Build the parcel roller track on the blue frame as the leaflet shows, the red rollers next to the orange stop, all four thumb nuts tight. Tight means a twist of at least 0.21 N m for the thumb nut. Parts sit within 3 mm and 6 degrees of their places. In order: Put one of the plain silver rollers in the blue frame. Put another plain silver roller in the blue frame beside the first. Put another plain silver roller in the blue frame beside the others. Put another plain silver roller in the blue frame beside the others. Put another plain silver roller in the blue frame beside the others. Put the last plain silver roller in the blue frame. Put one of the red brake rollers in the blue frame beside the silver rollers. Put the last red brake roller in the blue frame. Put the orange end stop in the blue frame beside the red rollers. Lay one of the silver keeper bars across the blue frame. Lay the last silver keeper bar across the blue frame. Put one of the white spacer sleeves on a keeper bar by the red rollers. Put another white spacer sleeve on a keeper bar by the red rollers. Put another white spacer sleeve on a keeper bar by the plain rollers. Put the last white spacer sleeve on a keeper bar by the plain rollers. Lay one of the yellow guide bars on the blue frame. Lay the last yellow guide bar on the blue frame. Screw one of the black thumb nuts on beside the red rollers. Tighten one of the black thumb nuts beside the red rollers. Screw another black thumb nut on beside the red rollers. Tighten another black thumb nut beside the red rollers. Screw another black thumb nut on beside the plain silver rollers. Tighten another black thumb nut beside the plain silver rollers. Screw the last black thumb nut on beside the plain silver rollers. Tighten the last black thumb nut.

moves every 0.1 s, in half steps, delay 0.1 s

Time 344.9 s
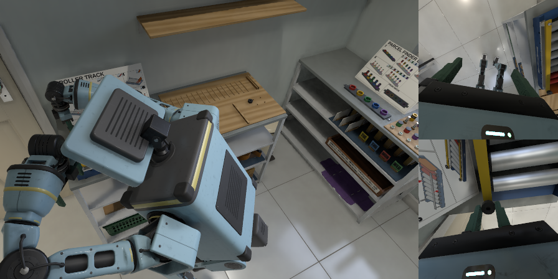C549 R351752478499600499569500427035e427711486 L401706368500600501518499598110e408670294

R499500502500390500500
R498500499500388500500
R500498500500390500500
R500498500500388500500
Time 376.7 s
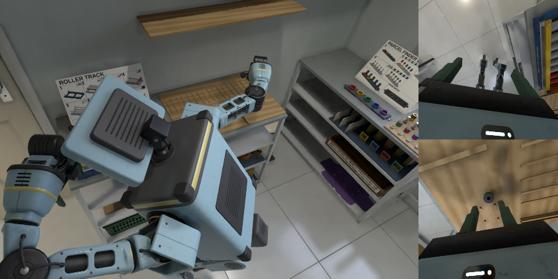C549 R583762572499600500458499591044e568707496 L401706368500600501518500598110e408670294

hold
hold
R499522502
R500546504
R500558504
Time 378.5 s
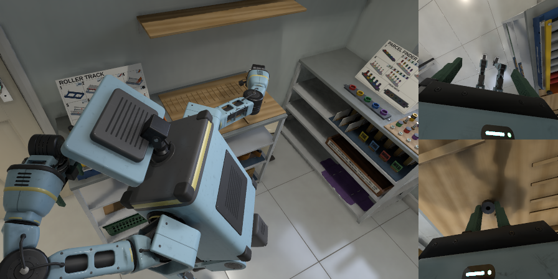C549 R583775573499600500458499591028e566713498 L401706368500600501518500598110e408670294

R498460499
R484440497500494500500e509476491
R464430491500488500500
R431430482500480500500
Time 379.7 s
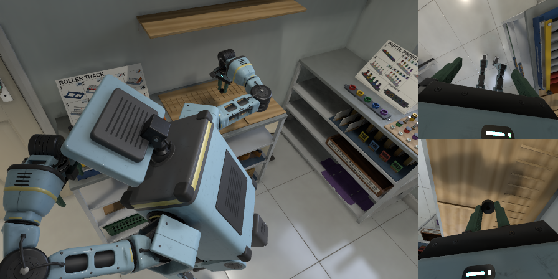C549 R529746554500600500417500556028e571700490 L401706368500600500518500598110e408670294

R377484442499458502500e481498529
R376486439497456501500e475496537
R377488438497456501500e466500548
R376490435499454502500e458498553
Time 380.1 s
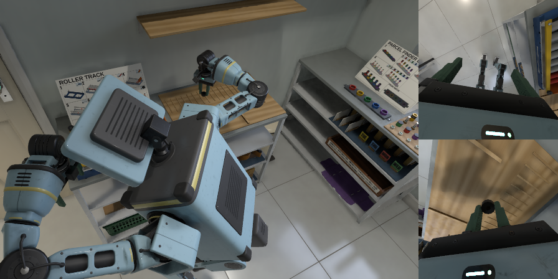C549 R504743541500600500404500527028e566699498 L401706368500600500518500598110e408670294

R377494433499454502500e449498559
R380496432499454502500e437500565
R380496432499454502500e423508571
R381496429499452502500e409512573
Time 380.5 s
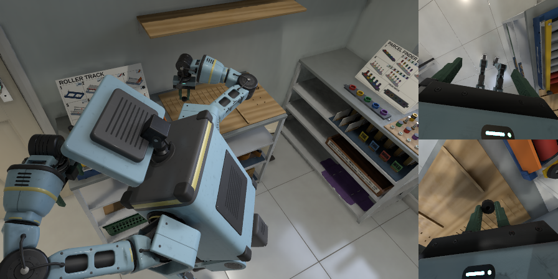C549 R478742527500600500400500494028e553699511 L401706368500600500518500598110e408670294

R382498427498452499500
R386500424500454500500
R387502420499454502500
R392500416499454502500
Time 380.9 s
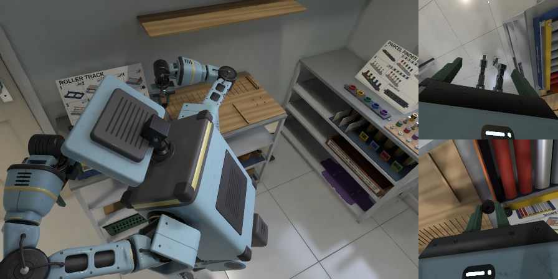C549 R450741508500600500410500455028e528702525 L401706368500600500518500598110e408670294

R395500413500454500500
R399500411500456500500
R401500407499456502500
R403500403499456502500e346516487
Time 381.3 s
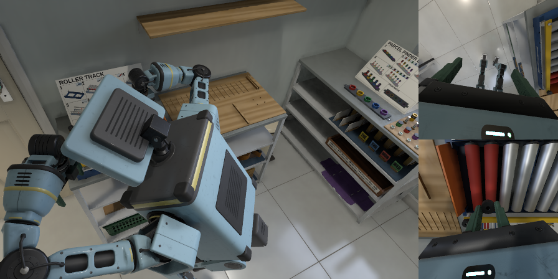C549 R429741488500600500430500429028e495707530 L401706368500600500518500598110e408670294

R404500400500458500500
R405498398500460500500
R408500397497460501500e367496448
R408500397499460502500e383470443
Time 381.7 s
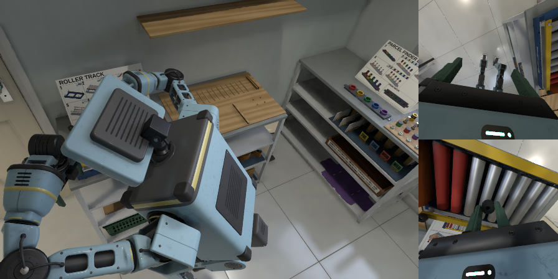C549 R412741469501600500451500413028e463709521 L400706368500600500518500598110e408670294

R409500400499464502500e392466434
R409500400499466502500
R409500400499468502500
R413500404499470502500
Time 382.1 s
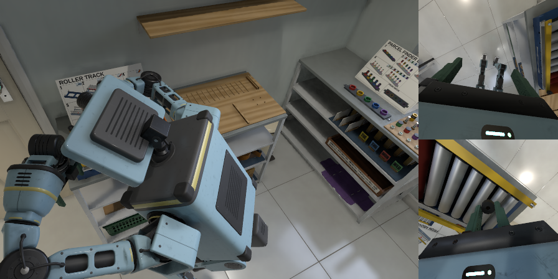C549 R390741444501600500478500402028e440704504 L401706368500600500518500598110e408670294

R424500414499474502500
R439500430499480502500
R452500448499488502500
R468500466499492502500
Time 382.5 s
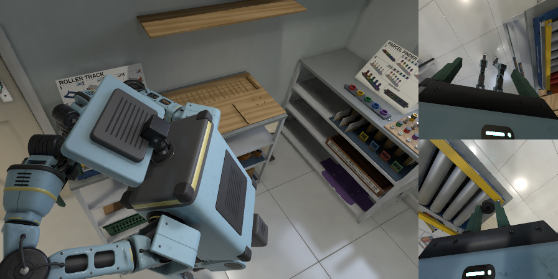C549 R378741430501600500491500400028e428703488 L401706368500600500518500598110e408670294

R479500479499494502500
R488500488
R494500495
hold
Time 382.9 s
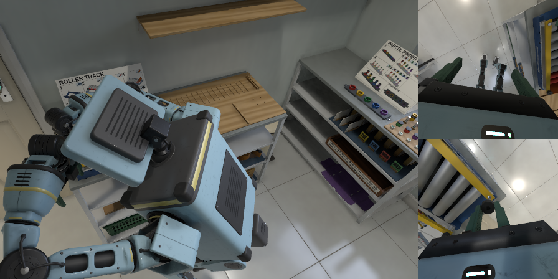C549 R376741428500600500493500400028e426703484 L401706368500600500518500598110e408670294

hold
hold
R500500500
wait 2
R501516498500502500500
R501532498500504500500
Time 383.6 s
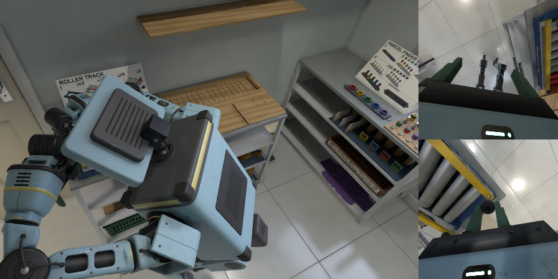C549 R376742427500600500493500400028e426704484 L401706368500600501518500598110e408670294

R500536500
R500526500
R500520500
R500518500
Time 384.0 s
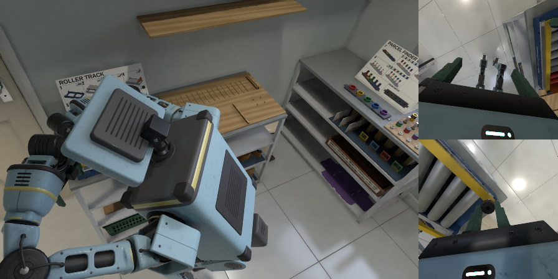C549 R376749427500600500491500400028e426707485 L401706368500600501518500598110e408670294

R500514500
R500514500
R500514500
R500506500
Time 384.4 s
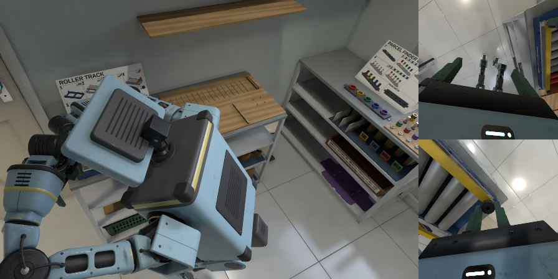C549 R376751427500600500492500400028e426708485 L401706368500600501518499598110e408670294

hold
R501502503
hold
hold
R500500500
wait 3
R499502502500544500507
R501502503500586500500
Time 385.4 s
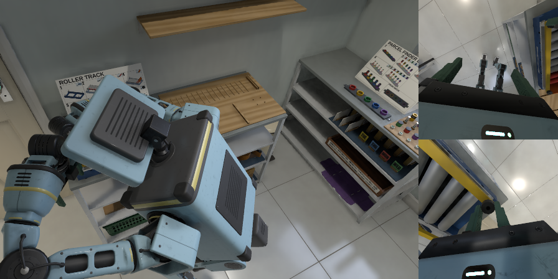C549 R376751427500600499480499402028e426708485 L401706368500600501518500598110e408670294

R501502503500602500500
R499502502500604500500
R500502500500606500500
R500502500500604500500
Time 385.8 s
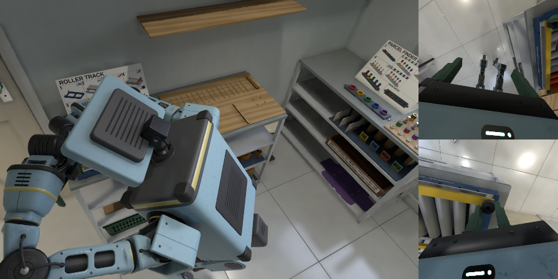C549 R376751427500600499423499436028e426709485 L401706368500600501518500598110e408670294

R500502500500604500500
R498502499500604500500
R498502499500606500500
R498502499500606500500
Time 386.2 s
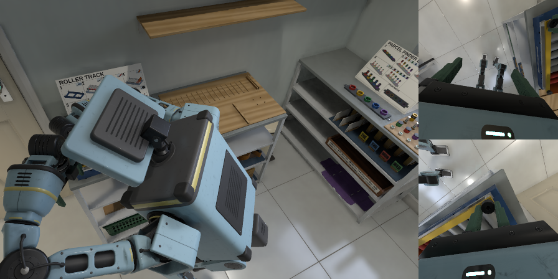C549 R376751427500600500400500508028e426710485 L401706368500600501518500598110e408670294

R497502501500604500500
R497502501500604500500e500496500
R496502500500604500500
R496502500500606500500
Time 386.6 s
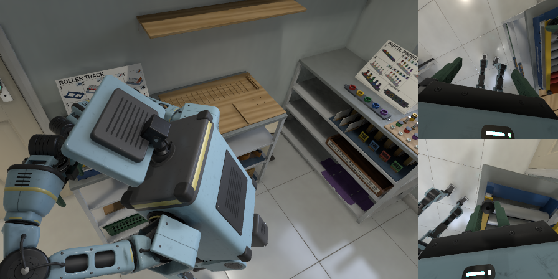C549 R376751427500600500441500581029e426710485 L401706368500600501518500598110e408670294

R496502500502606501500
R495502502502604501500
R495502502501604503500
R495502502502606501500
